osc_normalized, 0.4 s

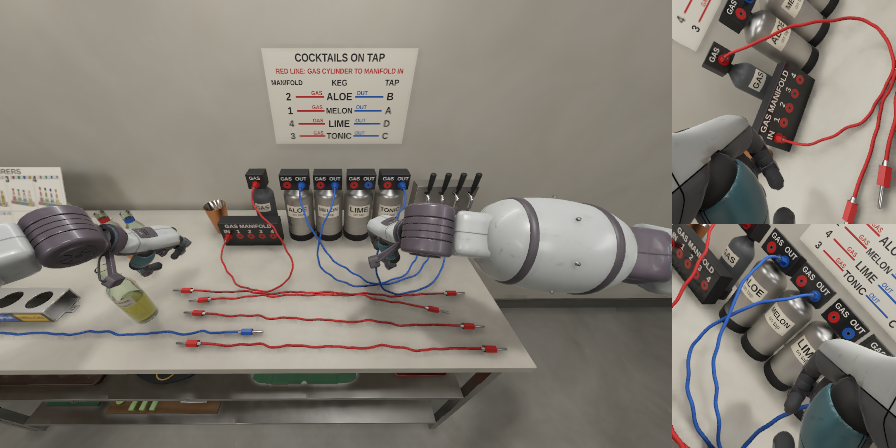R 633 -127 161, 19 -13 -97, 94 32 14, 11, tips 25 36 134, 26 81 135, 9 54 93. L 621 470 143, 20 36 -91, -87 49 1, 12, tips 25 -36 133, 26 -81 135, 9 -54 92. Base. Head 0 38. Camera 196 0 607, 79 0 -61, 0 -100 0

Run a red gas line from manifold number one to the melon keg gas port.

[-0.246, -0.542, -0.249, 0.134, 0.102, -0.398, 0.81, 0.000, 0.000, 0.000, 0.000, 0.000, 0.000, 0.000, 0.000, 0.000, -0.078, 0.049, -0.101, -0.127, 0.044, 0.362, 0.80, 0.000, 0.000, 0.000, 0.000, 0.000, 0.000, 0.000, 0.000, 0.000, 0.000, 0.000, 0.000, 0.000, 0.000]
